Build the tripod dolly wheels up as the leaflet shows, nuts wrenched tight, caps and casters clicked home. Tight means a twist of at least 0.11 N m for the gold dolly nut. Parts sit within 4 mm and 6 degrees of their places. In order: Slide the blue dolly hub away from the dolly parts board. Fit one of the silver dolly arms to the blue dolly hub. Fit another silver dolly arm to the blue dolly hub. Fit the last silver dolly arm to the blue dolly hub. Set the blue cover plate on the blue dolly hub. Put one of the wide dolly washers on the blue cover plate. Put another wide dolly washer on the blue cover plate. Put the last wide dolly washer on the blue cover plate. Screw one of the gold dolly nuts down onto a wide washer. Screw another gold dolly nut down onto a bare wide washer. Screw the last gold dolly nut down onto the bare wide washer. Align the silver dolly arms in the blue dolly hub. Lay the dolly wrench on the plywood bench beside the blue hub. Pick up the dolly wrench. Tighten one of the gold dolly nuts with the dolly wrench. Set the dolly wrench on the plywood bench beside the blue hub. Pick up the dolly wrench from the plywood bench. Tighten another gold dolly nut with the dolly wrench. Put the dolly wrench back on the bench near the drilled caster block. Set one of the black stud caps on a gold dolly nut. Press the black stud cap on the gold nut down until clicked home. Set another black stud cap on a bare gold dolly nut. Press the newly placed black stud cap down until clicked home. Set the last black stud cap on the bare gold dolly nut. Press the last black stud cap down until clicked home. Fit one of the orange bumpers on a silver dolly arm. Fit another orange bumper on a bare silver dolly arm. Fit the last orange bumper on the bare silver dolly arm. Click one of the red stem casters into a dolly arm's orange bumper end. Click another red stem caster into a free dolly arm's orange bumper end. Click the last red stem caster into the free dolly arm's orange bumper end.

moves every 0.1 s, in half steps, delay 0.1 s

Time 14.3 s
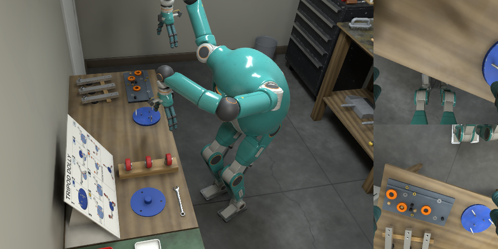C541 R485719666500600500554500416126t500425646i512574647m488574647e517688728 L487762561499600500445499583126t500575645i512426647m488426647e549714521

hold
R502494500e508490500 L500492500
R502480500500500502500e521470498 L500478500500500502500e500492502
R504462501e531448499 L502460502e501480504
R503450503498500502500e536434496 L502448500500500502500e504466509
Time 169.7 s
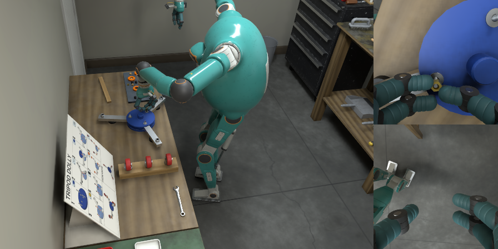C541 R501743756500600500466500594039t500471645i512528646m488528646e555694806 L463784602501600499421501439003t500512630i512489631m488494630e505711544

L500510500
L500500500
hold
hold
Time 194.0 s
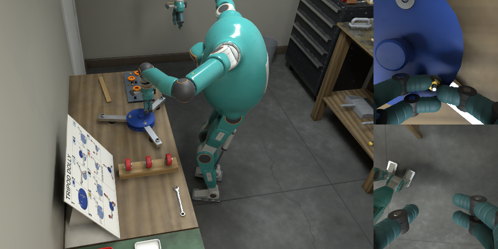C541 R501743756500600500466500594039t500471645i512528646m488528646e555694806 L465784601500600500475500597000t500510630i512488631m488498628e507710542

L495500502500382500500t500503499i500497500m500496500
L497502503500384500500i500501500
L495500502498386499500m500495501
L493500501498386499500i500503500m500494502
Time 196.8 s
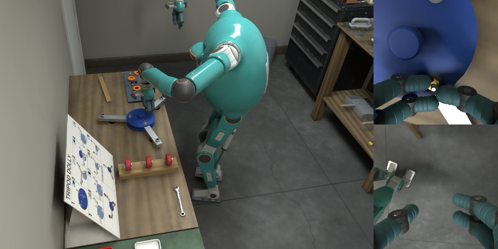C541 R501743756500600500466500594039t500471645i512528646m488528646e555694806 L465785601500600501462499592000t500509629i512487631m488496628e507709542

L500502496500526500500t500493496i500508496m500502499
hold
hold
L498502495498496499500t500495497i500506497
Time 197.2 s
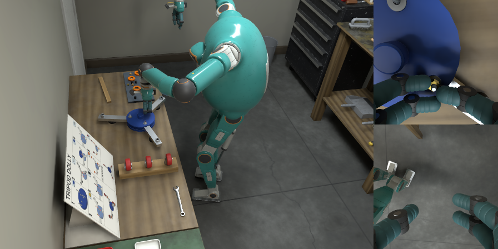C541 R501743756500600500466500594039t500471645i512528646m488528646e555694806 L465785601500600501491499600000t500509629i512487631m488498628e507709542

L498502495498486499500t500498499i500502499
L497502497498448499500t500501500i500499500m500499500e497494503
L496502498498408499500t500502500i500497500m500497500
L496502500498386499500t500503500i500496500m500496500
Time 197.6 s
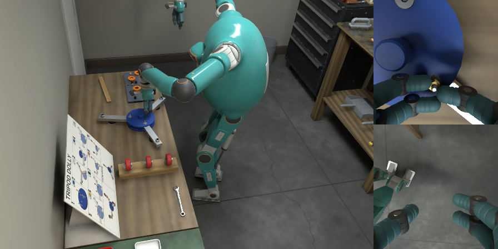C541 R501743756500600500466500594039t500471645i512528646m488528646e555694806 L465785601500600500476500597000t500510629i512488630m488498628e507709543

L497502503498384499500i500499500
L497500503500384500500i500502500
L495500502500386500500t500501500m500497501
L494500499500386500500m500494502
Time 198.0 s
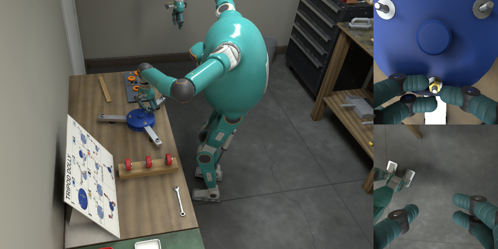C541 R500743756500600500466500594039t500471645i512528646m488528646e555694806 L464785601500600500411500546006t500513629i512485631m488495628e506710543

L494500499498386499500m500494502e494498504
L494500499498386499500m500495502
L494500499500392500500
L496498498500432500500
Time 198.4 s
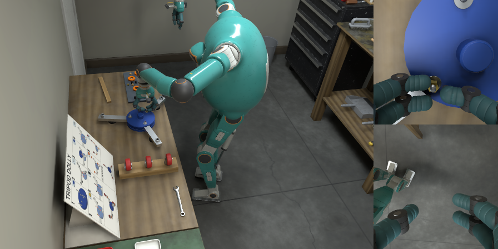C541 R501743756500600500466500594039t500471645i512528646m488528646e555694806 L463785601501600500407501465009t500513629i512487631m488489630e506710543

L497500501500476500500
hold
Li500502499
hold
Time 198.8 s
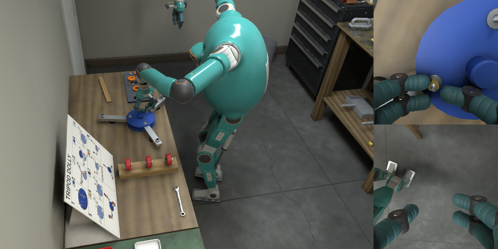C541 R501743756500600500466500594039t500471645i512528646m488528646e555694806 L463785601501600500422501438010t500513629i512486631m488488630e506711543

Lt500496500i500501499m500504500
L499500502t500495500
L498500504499502502500m500505500
L498500504499504502500t500496500m500505500
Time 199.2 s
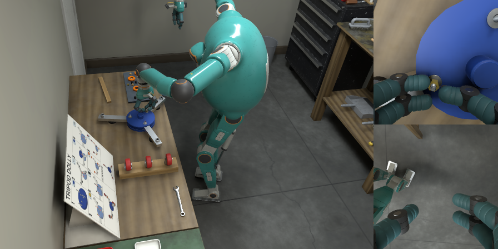C541 R501743756500600500466500594039t500471645i512528646m488528646e555694806 L463785601500600500421500438006t500511629i512486631m488490630e506711543

L501500503500514500500t500501500m500505500
L504500502500550500500t500499498i500503499m500501499
L505500502502590501500t500496497i500505498m500501498
L504500500502610501500t500494496i500506497m500502497
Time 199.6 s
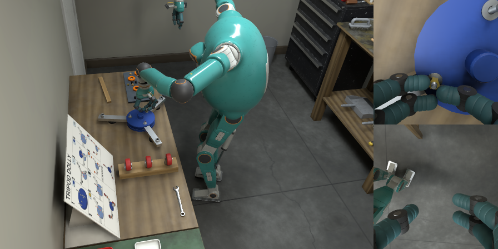C541 R501743756500600500466500594039t500471645i512528646m488528646e555694806 L463785602500600500412500452002t500510629i512486630m488495630e505711543

L505500498500614500500
L507500499500616500500e500492500
L505500498500616500500t500494496i500508497m500502500
L506500496500614500500
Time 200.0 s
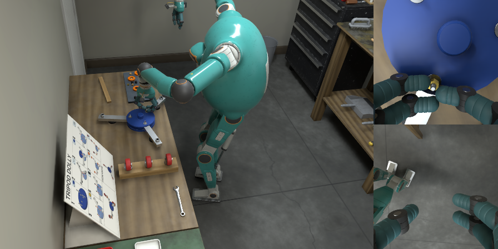C541 R501743756500600500466500594039t500471645i512528646m488528646e555694806 L464785602500600500405500532000t500509629i512486630m488496628e506710543

L505500494500614500500
L503500493500614500500t500493495i500508496
L501500492500606500500m500501499
L499500493500568500500
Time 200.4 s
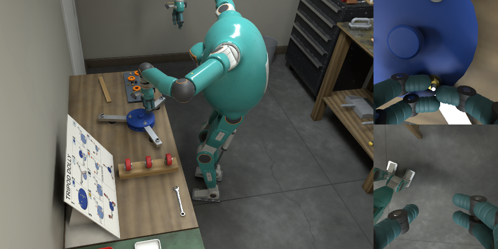C541 R501743756500600500466500594039t500471645i512528646m488528646e555694806 L465785602500600500461500592000t500509629i512487631m488498628e507710543

hold
L497500497500504500500
hold
hold
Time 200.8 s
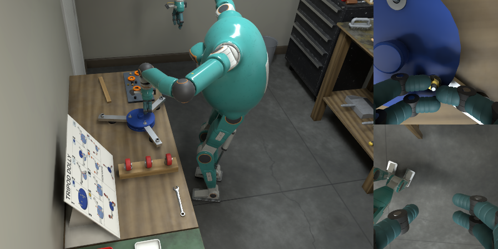C541 R501743756500600500466500594039t500471645i512528646m488528646e555694806 L465785601500600500491500600000t500509629i512487631m488498628e507710542

L496500494500496500500t500494497i500506497m500501500
L495500491500486500500t500498499i500502499
L494500493499448502500t500501500i500499500m500499500e503492499
L495502498499406502500t500502499i500497500m500497500e499494502
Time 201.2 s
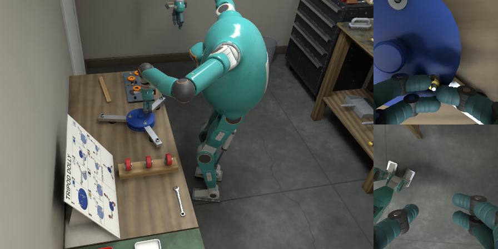C541 R501743756500600500466500594039t500471645i512528646m488528646e555694806 L465785601501600500488500599000t500509630i512487631m488498628e507710542

L494502499498388499500t500503499i500495500m500496500
L496502500498382499500i500498500
L497500503500384500500i500502500m500498500
L496500505500384500500
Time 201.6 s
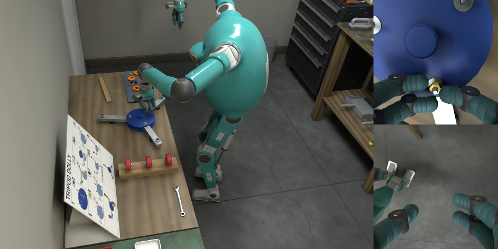C541 R500743756500600500466500594039t500471645i512528646m488528646e555694806 L464785601500600500423500564006t500513629i512484631m488495628e506709543

L495500502500384500500t500501500m500495501
L494500499498386499500m500494502
L494500499498386499500e497498503
L494500499500394500500m500497502
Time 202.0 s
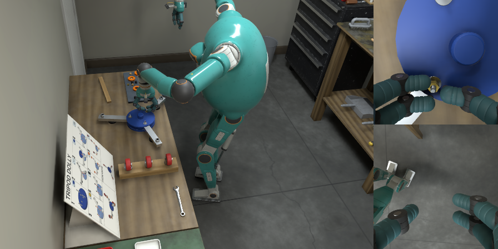C541 R501743756500600500466500594039t500471645i512528646m488528646e555694806 L463785601500600500401500485008t500513629i512487631m488491629e506711543

L496498498500432500500m500498501
L497500501500474500500
Li500502499
L497500501
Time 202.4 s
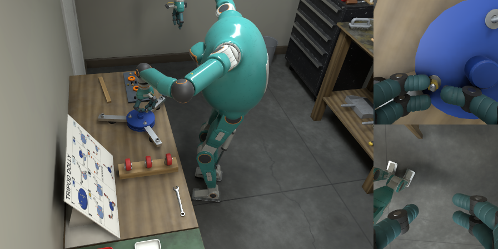C541 R501743756500600500466500594039t500471645i512528646m488528646e555694806 L463785601500600500422500438010t500514629i512486631m488488630e506710543

hold
Lt500496500m500504500
L499500502500502500500t500495500i500501499
L498500504500504500500m500505500
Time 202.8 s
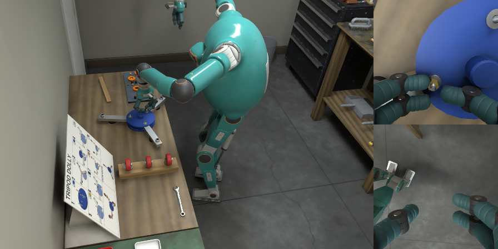C541 R501743756500600500466500594039t500471645i512528646m488528646e555694806 L463785601500600500422500438009t500513629i512486631m488488630e506710543

L498500504502506501500t500496500m500505500
L501500503500514500500t500502500m500505500
L504500502500550500500t500501499i500502499m500500499
L505500502500590500500t500498497i500504498m500501498
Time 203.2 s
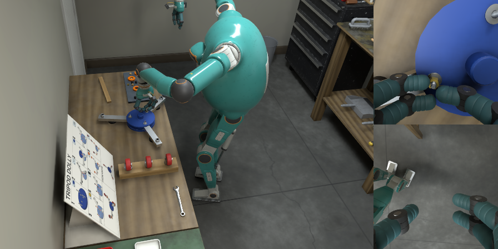C541 R501743756500600500466500594039t500471645i512528646m488528646e555694806 L463785602500600500419500442002t500509629i512486631m488494630e506711543

L504500502502610501500t500493496i500507497m500503497
L504500500502614501500t500493497i500507497m500504498
L505500498502614501500e503490499
L506502496500616500500t500495497m500501500
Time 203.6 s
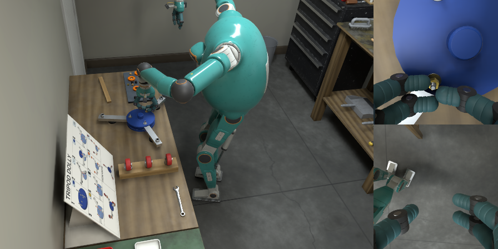C541 R501743756500600500466500594039t500471645i512528646m488528646e555694806 L464785602500600500401500512000t500509628i512486631m488496628e506711543

L505502494500614500500t500494497i500508496m500501500
L505502494500614500500
L503502493500614500500i500509496
L501502492500608500500
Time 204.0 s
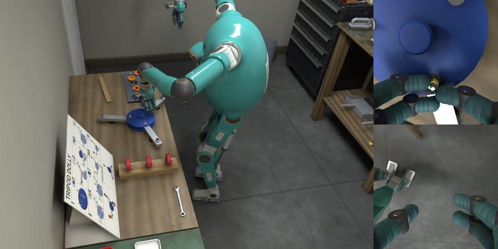C541 R501743756500600500466500594039t500471645i512528646m488528646e555694806 L465785602500600500443500582000t500508629i512486631m488497628e506710543

L500502491500568500500
hold
hold
hold
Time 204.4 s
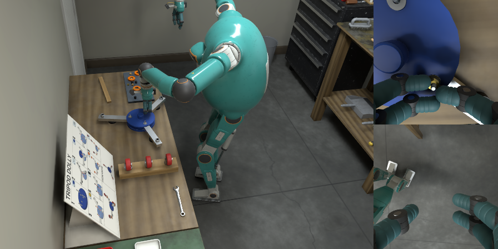C541 R501743756500600500466500594039t500471645i512528646m488528646e555694806 L465785601500600500491500600000t500509629i512487631m488497628e507709542

L497502492t500497498i500504498
L497502492499488502500t500500499i500501500
L496502494499448502500t500501500i500498500m500498500
L496502498500406500500t500502499i500496500m500496500e497496501
L496502500498386499500t500502499
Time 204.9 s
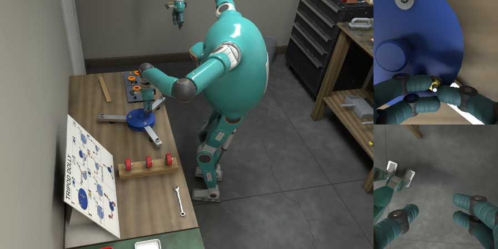C541 R501743756500600500466500594039t500471645i512528646m488528646e555694806 L465785601499600500476500597001t500511630i512488631m488498628e507709542

L496502500498384499500i500500501
L495500502500386500500t500501500i500502500
L497500503500386500500m500495501
L495500502498384499500m500494502
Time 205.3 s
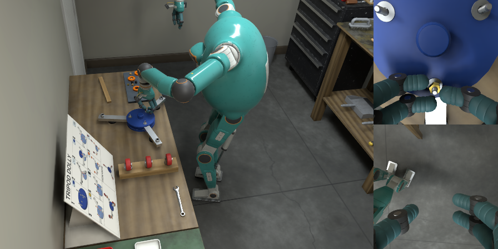C541 R500743756500600500466500594039t500471645i512528646m488528646e555694806 L464785601500600500412500547006t500513629i512485632m488494628e506710543

L493500501498384499500e493500506
L494502499500386500500
L495500498500392500500m500498501
L496502498500432500500i500501499
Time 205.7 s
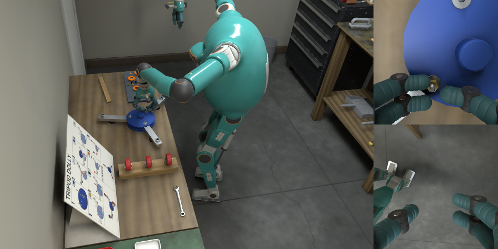C541 R500743756500600500466500594039t500471645i512528646m488528646e555694806 L463785601500600499406500465009t500513629i512486631m488489630e506710543

L497500501500476500500i500502499
Lt500501500
hold
hold
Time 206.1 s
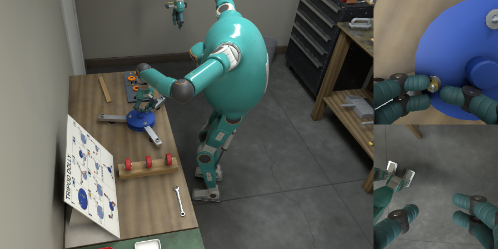C541 R501743756500600500466500594039t500471645i512528646m488528646e555694806 L463785601500600500421500438010t500513629i512486631m488487630e506711543

Li500503499
Lt500497500i500502499m500503500
L498500504t500495500i500501499m500505500
L498500505501502503500
L498498505501504503500t500496500m500505500
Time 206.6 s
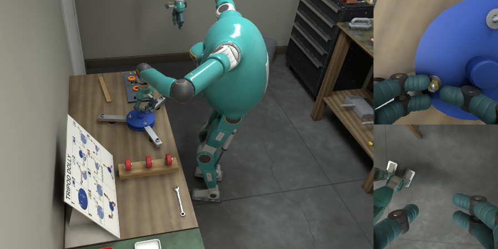C541 R501743756500600500466500594039t500471645i512528646m488528646e555694806 L463785601500600500421500438007t500512629i512486631m488489630e506711543

L499500502500510500500t500499500m500505500
L502500501500546500500t500500499i500502499m500501499
L504500502502588501500t500498497i500505498m500501498
L505500502502610501500t500495496i500507497m500503497
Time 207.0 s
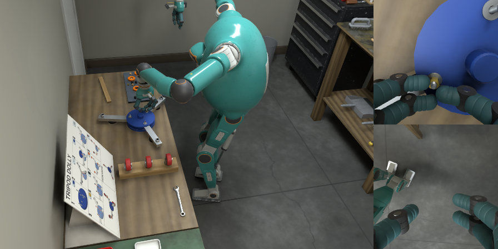C541 R501743756500600500466500594039t500471645i512528646m488528646e555694806 L463785602500600500413500451002t500509629i512486631m488495630e505711543

L506500501500614500500e500492500
L505500498500614500500t500494497
L506500496500612500500i500508497
L504500495500614500500m500502500
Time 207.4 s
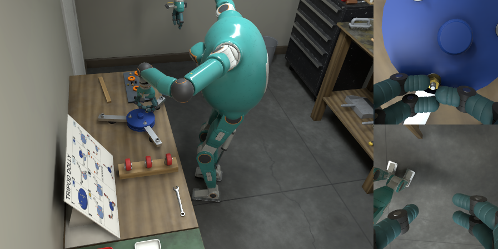C541 R501743756500600500466500594039t500471645i512528646m488528646e555694806 L464785602500600501405500531000t500508628i512486631m488497628e506710543

L503500493500616500500
L501500492500614500500i500509496
L501500492500606500500t500493496
L499500493500572500500
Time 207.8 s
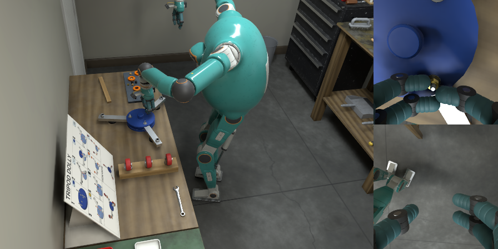C541 R501743756500600500466500594039t500471645i512528646m488528646e555694806 L465785602500600500460500592000t500509629i512486631m488498628e506710543

hold
hold
hold
L496500494t500496498i500505498
L495500491501488503500t500499500i500501500m500501500e505490498
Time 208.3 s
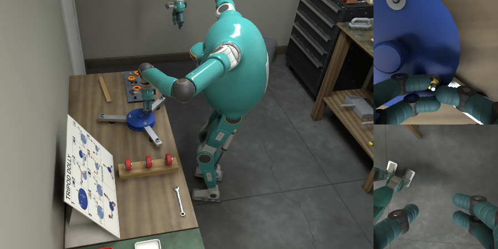C541 R501743756500600500466500594039t500471645i512528646m488528646e555694806 L465785601501600500491500600000t500509629i512487631m488498628e507710542

L494502493499448502500t500501500i500498500m500498500e503492499
L495502498498406499500t500502499i500496500m500497500
L496502500498388499500t500503499m500496500
L497502503500384500500i500499500m500497500
